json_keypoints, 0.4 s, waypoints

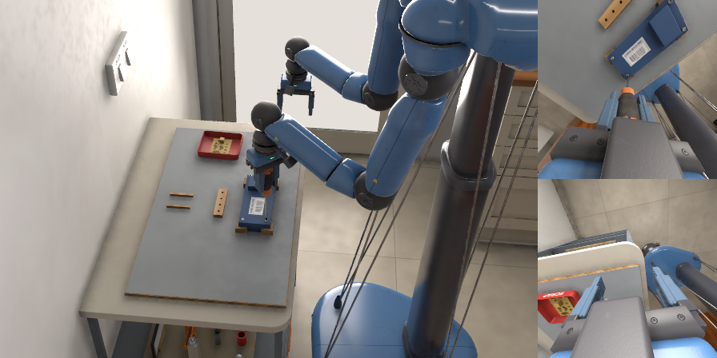R 311 -453 102, 0 0 -100, -100 8 0, 86. L 397 -2 190, 0 0 -100, -84 -55 0, 33. Base. Camera 376 1392 1468, 1 -74 -67, -100 -1 0
{"right": {"points": [311.5, -453.2, 221.8, 364.4, -457.5, 101.8, 258.5, -448.7, 101.8]}, "left": {"points": [397.2, -2.5, 310.4, 374.7, -16.7, 190.5, 418.6, 12.2, 190.4]}, "base": [0.0, 0.0, 0.000]}

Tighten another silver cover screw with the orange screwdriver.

{"right": {"points": [312.1, -453.6, 221.8, 365.1, -457.8, 101.8, 259.1, -449.0, 101.8]}, "left": {"points": [398.1, -1.8, 308.1, 388.8, 1.3, 188.1, 407.6, -5.7, 188.2]}, "base": [0.1, -0.2, 0.000]}
